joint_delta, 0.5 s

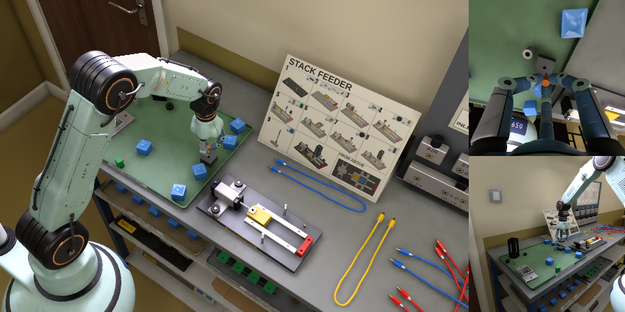R joints 6 28 102 1 44 95, 494 -50 980, 1 0 -100, -19 -98 0, 9, tips 0 -15 145, 10 5 145, -10 4 145. Torso joints 310. Base. Camera -181 -621 2104, 49 35 -80, 57 -82 -1

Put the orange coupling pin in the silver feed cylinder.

R632440524518542457491t500506497i489494494m512494493 B500500500
